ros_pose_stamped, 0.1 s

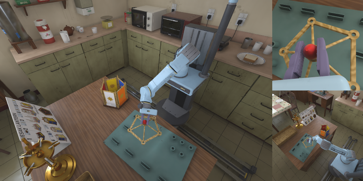R 715 166 158, 71 48 -51, 56 -83 0, 23. Base. Camera 1033 474 843, -48 -54 -69, -73 69 -3
pose: {position: {x: 0.7155, y: 0.1658, z: 0.1579}, orientation: {x: -0.831, y: -0.258, z: -0.471, w: 0.145}}
gripper: {position: 0.0226}
base: {forward: 0.0000, left: 0.0000, turn_left: 0.000}

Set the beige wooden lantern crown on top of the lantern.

pose: {position: {x: 0.7094, y: 0.1264, z: 0.1920}, orientation: {x: -0.842, y: -0.221, z: -0.476, w: 0.124}}
gripper: {position: 0.0000}
base: {forward: 0.0000, left: -0.0001, turn_left: 0.000}
